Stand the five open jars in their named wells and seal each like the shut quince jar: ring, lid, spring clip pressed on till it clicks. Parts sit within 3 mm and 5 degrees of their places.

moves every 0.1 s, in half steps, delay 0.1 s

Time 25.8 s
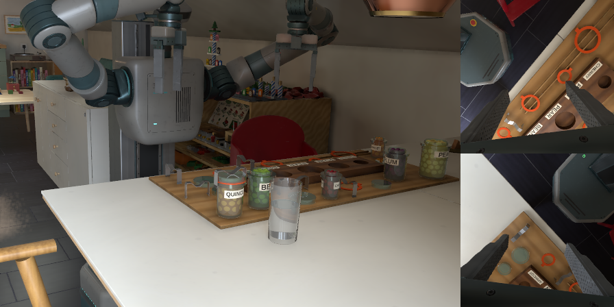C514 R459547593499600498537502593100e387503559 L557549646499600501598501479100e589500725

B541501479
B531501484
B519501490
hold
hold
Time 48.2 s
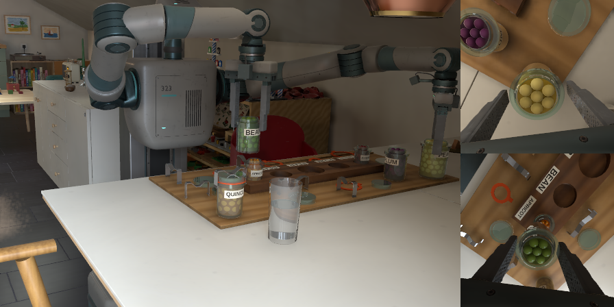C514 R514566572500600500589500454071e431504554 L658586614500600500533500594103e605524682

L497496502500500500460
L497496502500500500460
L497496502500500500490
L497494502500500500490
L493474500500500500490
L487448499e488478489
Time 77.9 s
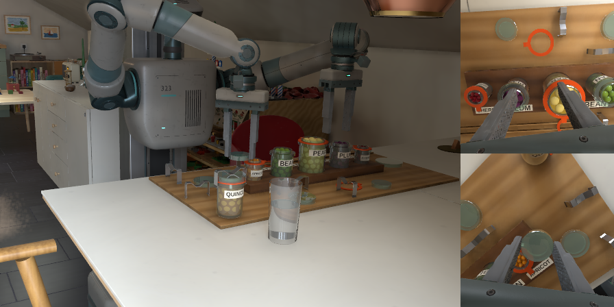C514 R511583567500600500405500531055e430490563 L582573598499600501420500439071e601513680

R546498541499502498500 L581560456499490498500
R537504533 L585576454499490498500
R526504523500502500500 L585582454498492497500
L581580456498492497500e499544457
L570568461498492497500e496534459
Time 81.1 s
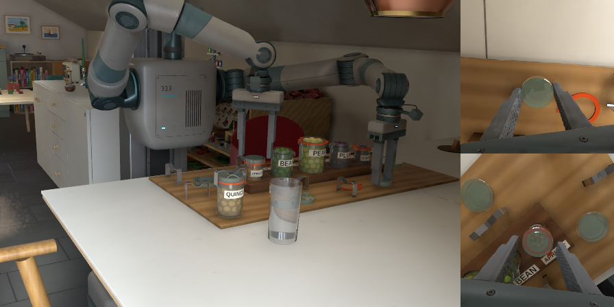C514 R520583576500600499404500529067e439488568 L609602585500600500428500430055e603529671

R519474618500454500500 L492436581500474500500e514468570
R521500639500446500460 L490430592500470500500e515470585
R521524646500442500460 L491428599501468502500e513474589
R521544646503442501462 L489438597501470502500e510480585
R521556643503444501500 L490450594503470501500
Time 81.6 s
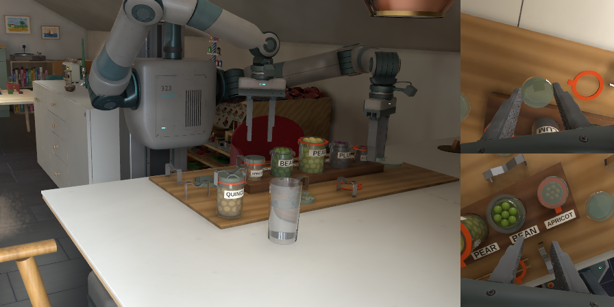C514 R524581604500600499400500492027e451486576 L608588603500600499444499417055e606522691

R521562636502446499500 L489468590503470501500
R518560628502450499500 L491482589503470501500
R516552611502456499500 L492494583501474502500
R513540589502466499500 L493502568500478500500
R508526560502476499500 L493506546500486500500
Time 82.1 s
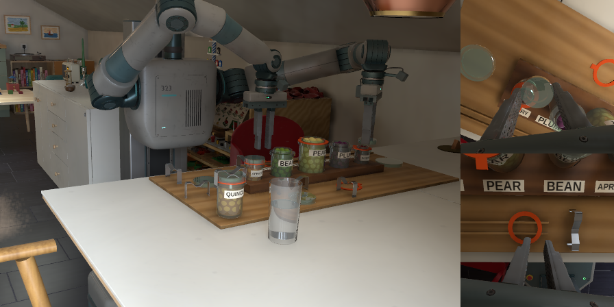C514 R529595633500600500412500453024e468492586 L606583624500600499465500406055e608524709

R502514530 L494504523
hold
hold
hold
hold
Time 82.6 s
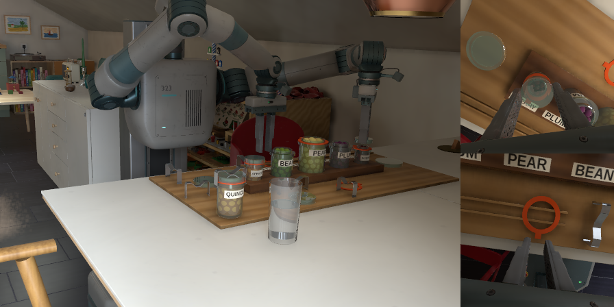C514 R529597637500600500415500448024e470494587 L606584627500600500468500405055e608525711

R498512501 L498502501
R498524501 L498508501
R498534501 L498514501
R498532501 L498516501
R497528502 L497516499e499500496
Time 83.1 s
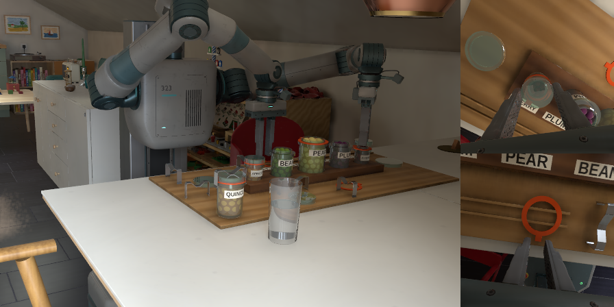C514 R530602637500600500415500448024e472496587 L606586627500600500468500405055e608526712

R497522502 L497514499
R496514501 L497508499
hold
hold
R500498500
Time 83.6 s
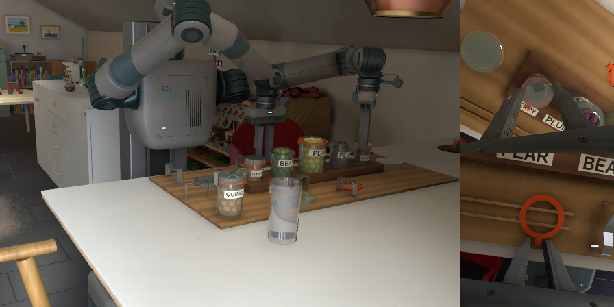C514 R529605637500600500415500448024e473498587 L606588627500600500468500405055e608526712

hold
R498498501500498500476 L498498501500500500512
hold
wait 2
R497496499 L496494501
R499482496 L496476498500498500500
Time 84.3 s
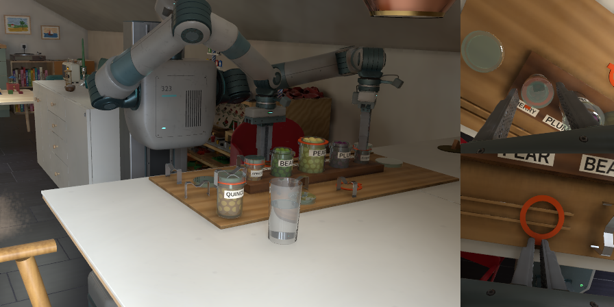C514 R529605637500600500415500447011e473498587 L606588627500600500468500405067e608526712

R499464488 L495458493502494499500
R499446474 L492454474502482499500
R499434460 L484462448500466500500
R502422440 L475470415500444500500
R503416427500502500500 L470474390500426500500e479456388
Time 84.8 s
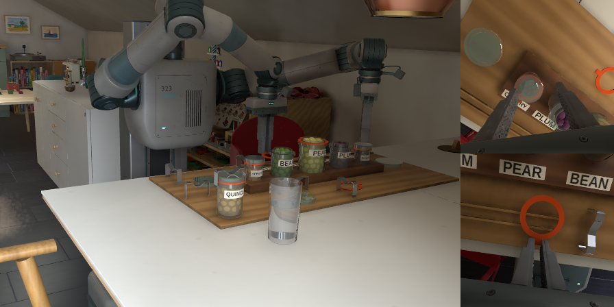C514 R530594631500600500415500447011e467494583 L604581619500600500486500401067e607521703

R501416421 L467480379500420500500e473456380
R501422421 L469490385499424498460
R503442420 L476512409499440498460
R504464414 L481536430499454498472
R503484410 L485566447499462498500
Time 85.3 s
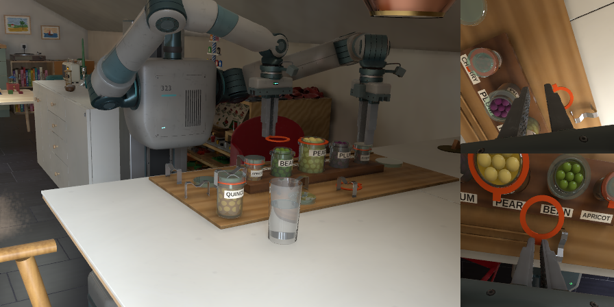C514 R531579613500600501415500448011e457492576 L599581596500600501537501407024e602515681

R503494410 L486586451497468499500e496530452
R502502426 L487586460497472499500
R502508443 L491570470500478500500
R500506468 L493540483
R500502486
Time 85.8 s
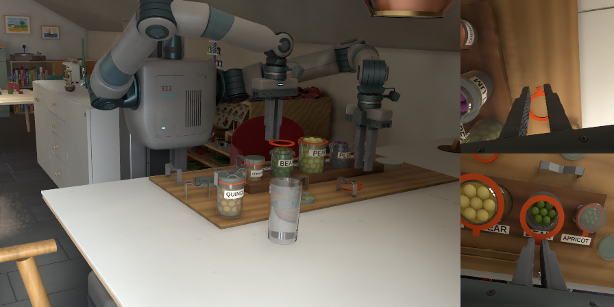C514 R532580597500600501415500448011e453496570 L597598587500600501555501417024e601521672

hold
R497498499 L497496499497500499500
L497498499
hold
R498500501
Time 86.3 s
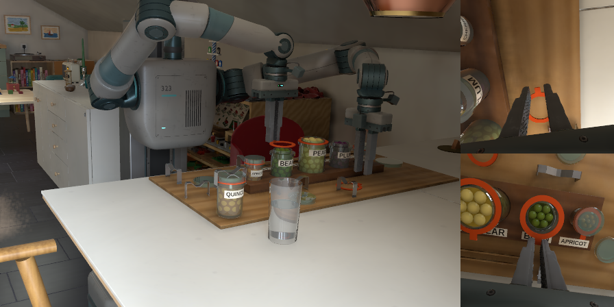C514 R532580597500600500415500448011e453496570 L597598587500600500556500417024e601521672

R498504501 L496512501
R498510501500498500500 L496524501
R498518501 L496534501
R498522501 L497534499
R498520501 L497528499
R498516501 L498522501
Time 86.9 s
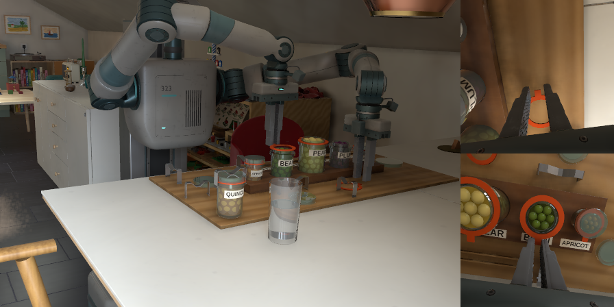C514 R533584597500600500415500447011e454498569 L596605587500600500556500417024e602525671

L498512501e498502494
Le497500492
Re502498503
R497500499
hold
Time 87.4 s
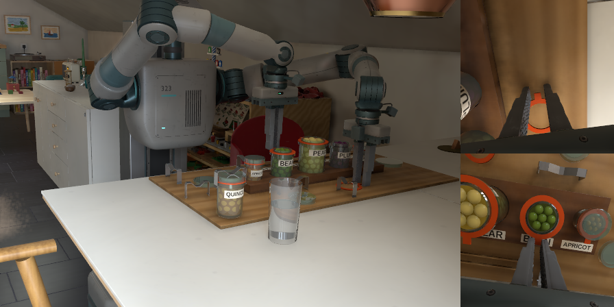C514 R533585597500600500415500447011e454498569 L596607587500600500556500417024e602525671

hold
R497500499500500500511 L497500499500500500476
hold
hold
R498498501
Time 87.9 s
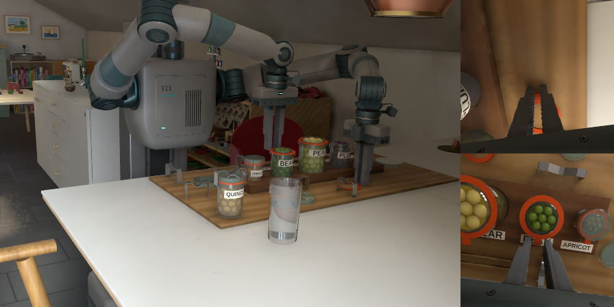C514 R533585597500600500415500447022e454498569 L596607587500600500556500417011e602525671

R498494501 L498498501500498500500
R498476501 L496478505500496500500
R496458501499498498500 L494454509500490500500
R485450496499496498500 L486418522500476500500
R469458490500490500500 L480396538500458500500e494448533
R442476477500482500500 L475382551500442500500e492436549
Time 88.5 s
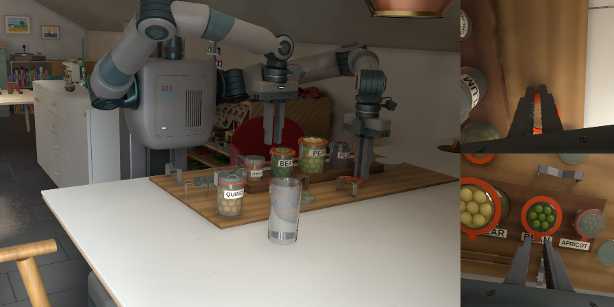C514 R532579596500600500416500446022e451494569 L595598589500600500563500423011e602519675

R418498466500474500540 L472384561502430499500
R396522455500466500540 L467406569503422501500
R384544451500462500540 L463434577503414501500
R380558449500460500525 L461466588501404502500e502472574
R380564449501460502500 L458484594500394500500e502476581
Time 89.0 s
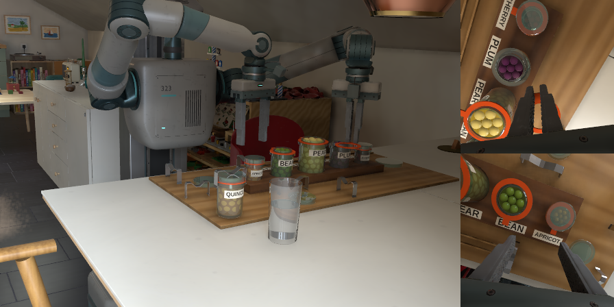C514 R512582587501600500430501428087e431498557 L589578603501600500595499469011e601508690

R385562453499462503500 L457496596501392502500e501482579
R396556458498466501500 L458502590501398502500e500490570
R416544466498472501500 L465512575501416502500e504504555
R436532474500478500500 L474518557501436502500e512524538
R463518485 L484514533501462502500e513526518
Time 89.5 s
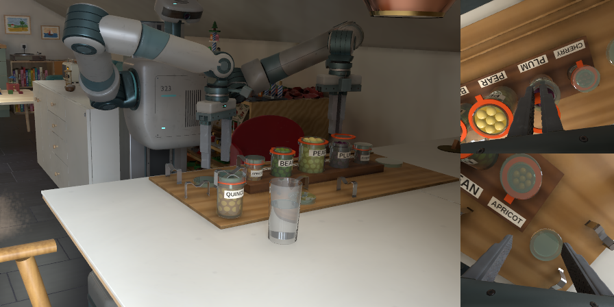C514 R490595578501600500452500412087e411507548 L580578622501600499591500542011e602507706

hold
hold
hold
hold
R498514501 L498504501
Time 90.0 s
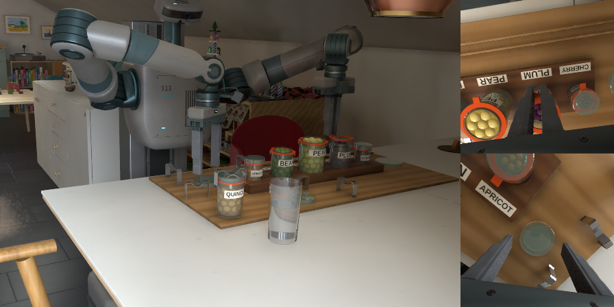C514 R487596576501600500455500411087e409508547 L579579625500600500585500552011e603509707

R498530501 L498510501
R498540501 L498518501
R498538501 L498520501
R498532501500500500500 L497520502
R498526501e511510498 L497516502
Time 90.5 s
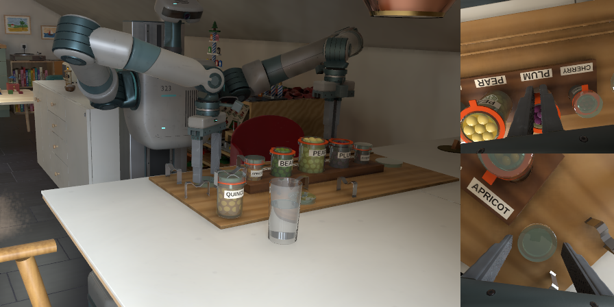C514 R487604576500600500455500411087e411512546 L579583625500600500585500552011e603511707

Re509506499 L497510502
R497506499
R498500501
hold
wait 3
R498498501500500500460 L498498501502500499511
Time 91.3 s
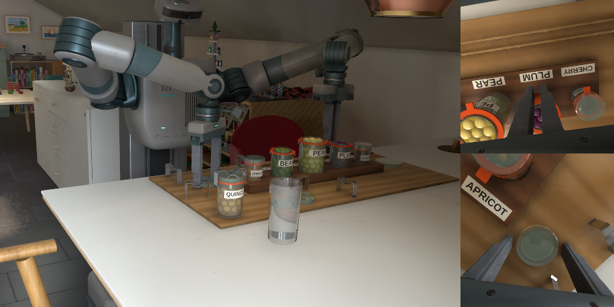C514 R487606576500600500455500411087e412513546 L579585625500600500585500552011e604511707

R498498501500500500460
R498498501500500500460 L497498499
R497498499500500500490
R500490500500500500490 L497488499
R504476502500500500490 L498470501
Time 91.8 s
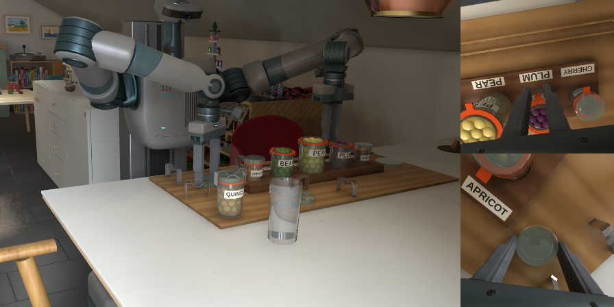C514 R487606576500600500455500411071e412513546 L579584625500600500585499552022e604511706

R512456504 L512460506
R525438507 L532464514
R540422509 L560476524500498500540
R558412511 L587488535500498500540e507524546
R571412514500502500500 L611496540500498500540e509532552
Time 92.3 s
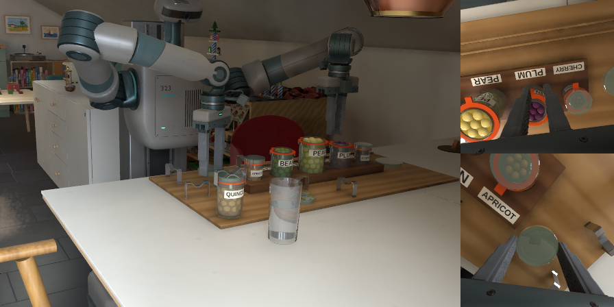C514 R492594577500600500455500411071e416506549 L586578628500600500585500552051e604513712

R580418518 L625502547500498500540e509538552
R591434520 L629508549500498500527e510544546
R601452520499502498500 L629512549e508540540
R611468520 L618520545501498497500e506534530
R614482521499502498500 L602526539e505528521
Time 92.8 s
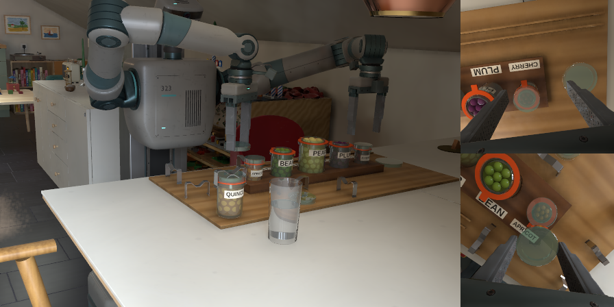C514 R512579581499600500454500411071e434500557 L614580638499600500585501553103e606521723

R610490521 L580542532e508536512
R599496519499502498500 L567558527501498497500e511548509
R582500516 L555568523e510546508
R564504512 L544564518
R542506508 L530544511
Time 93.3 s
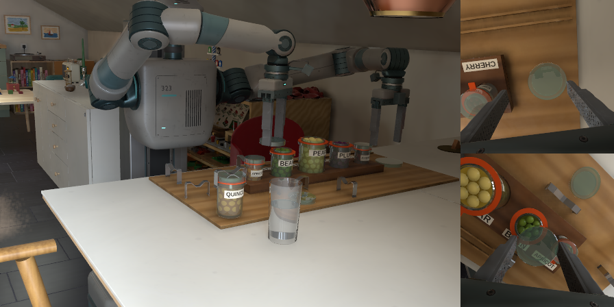C514 R535578585499600500453499412071e454503565 L631592645500600500584500555103e607530726

R519502504
L504504502
L498498501
hold
hold
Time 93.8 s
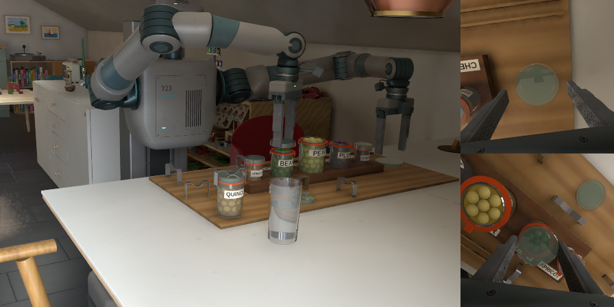C514 R539579586500600499453500412071e456504566 L634596646500600500584500555103e608531727

R498504501500502500500 L498514501
R499510503 L497528502
R499514503 L497538502
R498516501 L497536499e505524497
R497516499 L497530499
